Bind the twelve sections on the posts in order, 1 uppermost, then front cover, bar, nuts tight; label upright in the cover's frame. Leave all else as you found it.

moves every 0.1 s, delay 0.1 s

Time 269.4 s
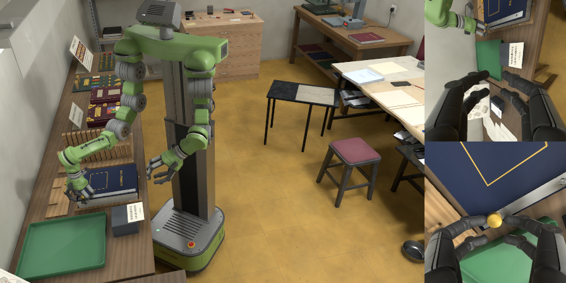C536 R342793532498600495595500469021t519482631i518518631m482517631r482483631e379739603 L437735508427567487566575512020t518518647i518482646m482482646r482518647e485734581

Rt500514490i500478484m500480485r500520485
Rt500516490i500476484m500481487r500519487
R499498502499508500500t500520489i500473483m500485492r500515492
R498499503499523500500
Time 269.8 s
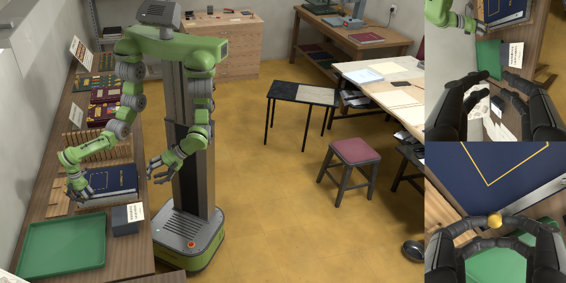C536 R342793532498600495595500469019t519482629i518518629m482507623r482493623e379740603 L437735508427567487566575512020t518518647i518482646m482482646r482518647e485734581

R496499504500538500500r500514493
R496499506500549500500i500472482
R496500507500555500500t499518489i500473483m500487491r500513492
R497500508500556499500t499516490i500475485m500488493r500511493
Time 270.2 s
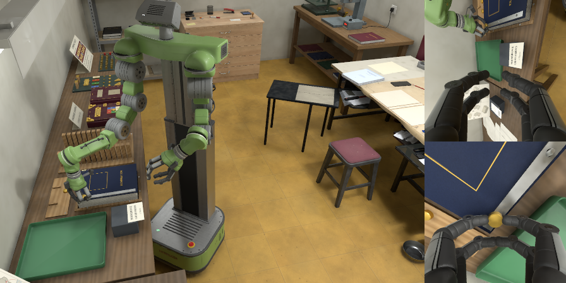C536 R340793533495600497562500422019t520483630i518518630m482506625r482495625e379738604 L437735508427567487566574512020t518518647i518482646m482482646r482518647e485734581

R499500509500556499500t499515491i500477486m500490494r500510494
R500500509500556500500t499514491i500478487m500491494r500508495
R501500509500556500500t500513493i500480489m500493496r500506497
R503500509500556500500t500512493i500481490m500494497r500505497
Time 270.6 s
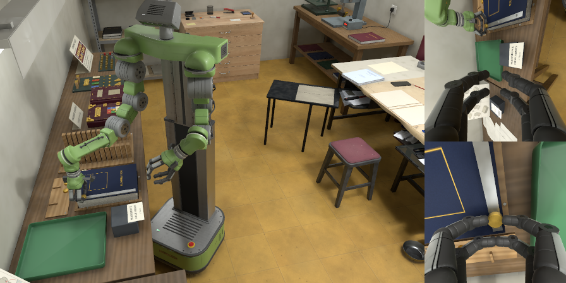C536 R339793536495600500497500400019t518483631i518518630m482506626r482495625e379735604 L437735508427567487566575512020t518518647i518482646m482482646r482518647e485734581

R504500508500557500500t500511494i500482491m500495498r500504498
R505500507501556500500t500510494i500483491m500496497r500503498
R506500506501556500500i500484492m500497498
R507500505500556500500t500510495r500502499
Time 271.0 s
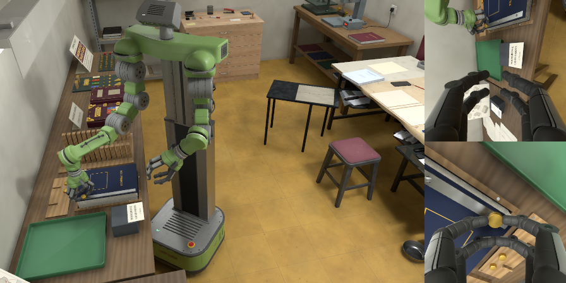C536 R341793539497600504425500433019t518483631i518518631m482506626r482494626e380732605 L437735508427567487566575512020t518518647i518482646m482482646r482518647e485734581

R508500503500556500500
R508500502500556500500
R508500500500556500500
R508500499500556500500
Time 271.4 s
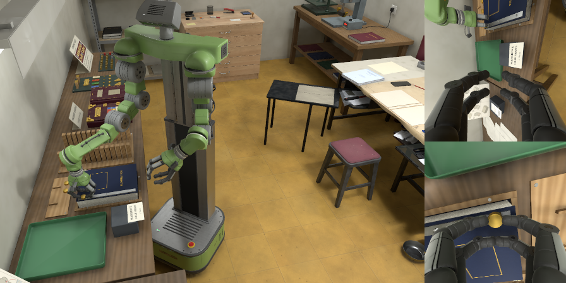C536 R345793540501600505402500517019t518483631i518518631m482506626r482494625e380727605 L437735508427567487566575512020t518518647i518482646m482482646r482518647e485734581

R507500498500553500500
R506500497500546500500
R504500498500532500500
R502499500499516499500
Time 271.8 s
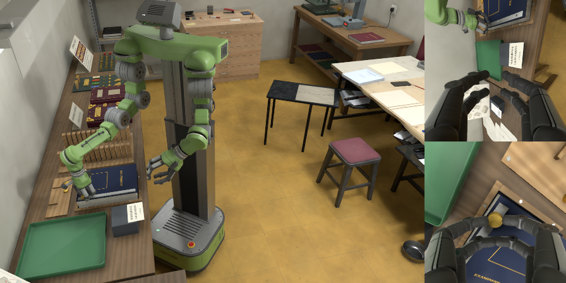C536 R347793539504600504432500573019t518483631i518518631m482506626r482494625e380724605 L437735507427567487566575512020t518518647i518482646m482482646r482518647e485734581

hold
R501500502500500500500
hold
hold
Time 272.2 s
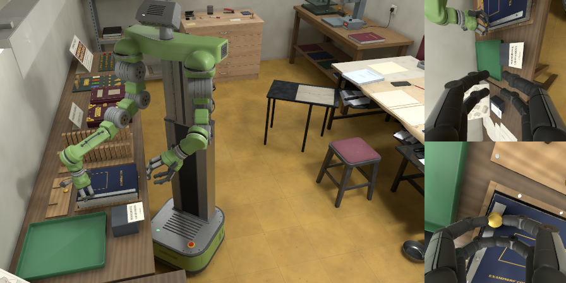C536 R347793538505600503443500582019t518483631i518518631m482506626r482494625e380723605 L437735507427567487566574512020t518518647i518482646m482482646r482518647e485734581

R500495502500494500500t500505497i500492496m500499499r500501499
R498490504500486500500t500499500i500499500m500499500r500501500
R492483508500476500500i500501500m500501500r500499500
R485479511500468500500t500498500i500503500m500502500r500498500
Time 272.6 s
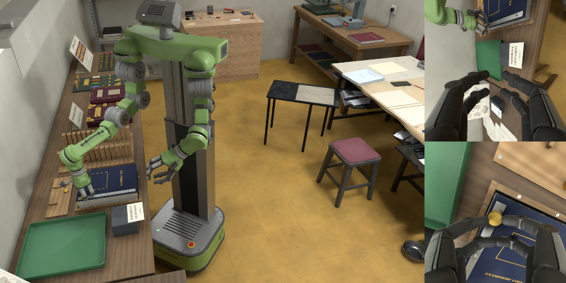C536 R347791539504600503436500577018t518483631i518517631m482507626r482494626e380723605 L437735508427567487566574512020t518518647i518482646m482482646r482518647e485734581

R480480512499459500500t500498499i500505500m500506501r500494501
R478488513500452500500t500493500i500509500m500514503r500486503
R477494512500449500500m500515503r500485504
R477497510500448500500i500504500m500511503r500488503e493511501 Le500499499
